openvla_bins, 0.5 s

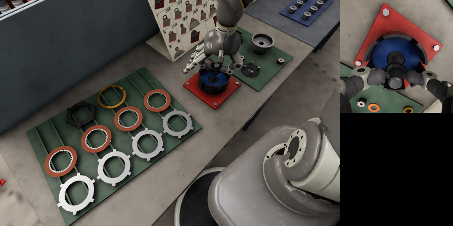R 170 -161 756, 2 50 86, -97 -21 15, 29, tips 0 -29 158, 30 108 170, 0 24 161, -30 95 176. Base. Camera 670, -2 -50 -86

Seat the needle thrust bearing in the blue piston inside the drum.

128 139 145 128 128 128 45 128 118 133 128 128 128 128 143 135 128 128 128 128 128 128
